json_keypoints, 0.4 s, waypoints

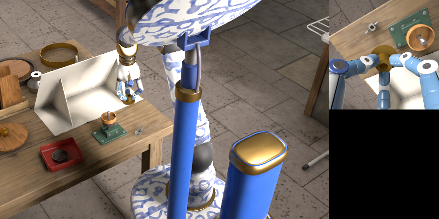R 505 -38 973, -2 -1 -100, 81 58 -2, 17, tips 0 -17 145, 14 9 146, -14 8 145. Base. Camera -637 643 1968, 63 -47 -62, -57 -82 4
{"arm": {"points": [506.8, -37.4, 1092.8, 489.6, -49.2, 973.2, 520.0, -27.5, 972.5], "thumb": [0.0, -16.9, 145.4], "index": [14.4, 9.0, 145.5], "middle": [-13.8, 8.3, 145.3]}, "base": [0.0, 0.0, 0.000]}

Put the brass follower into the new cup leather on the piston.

{"arm": {"points": [523.8, 37.6, 1086.1, 513.0, 30.2, 966.3, 531.2, 43.3, 965.9], "thumb": [0.0, -4.1, 138.8], "index": [-2.1, -1.8, 135.7], "middle": [1.2, -0.6, 136.3]}, "base": [0.1, 0.0, 0.000]}
